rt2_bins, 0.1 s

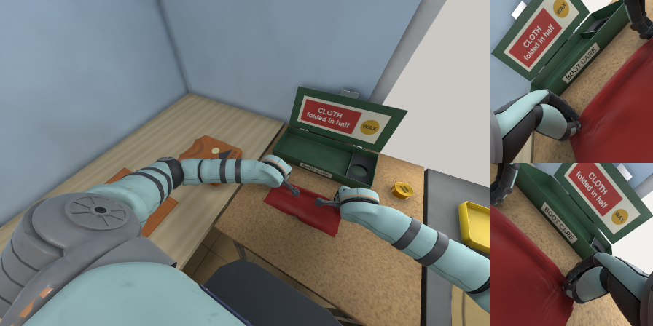R 486 -57 12, -2 1 -100, 100 1 -2, 0, tips 14 36 102, 17 48 104, 3 49 104. L 485 133 11, -1 0 -100, -100 -1 1, 0, tips 13 -35 102, 18 -46 104, 3 -46 104. Base. Camera 125 42 583, 51 36 -78, 51 -86 -6

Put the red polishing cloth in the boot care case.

0 129 128 131 127 127 128 255 128 128 128 128 128 128 128 128 128 129 128 131 128 128 129 255 128 128 128 128 128 128 128 128 128 128 128 128
